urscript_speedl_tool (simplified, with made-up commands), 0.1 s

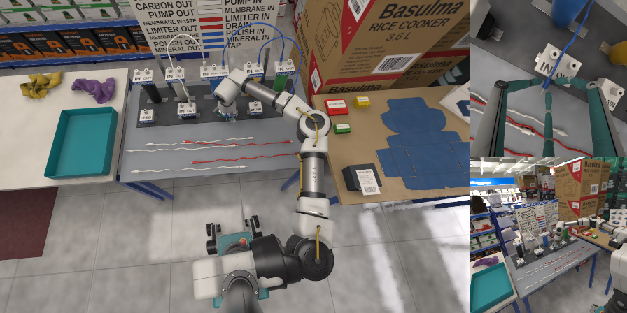R -44 912 588, -2 97 26, 100 0 7, 31, tips 0 -22 199, 19 11 199, -19 11 199. Base. Camera 1736, 0 93 36, 100 0 0

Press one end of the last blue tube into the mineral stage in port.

speedl(in_tool([0.002, -0.001, 0.014, 0.00, 0.00, 0.00]), a=5)
rq_move(209)
set_thumb([0.000, 0.000, 0.000])
set_index([0.000, 0.000, 0.000])
set_middle([0.000, 0.000, 0.000])
set_base([0.000, 0.000, 0.00])
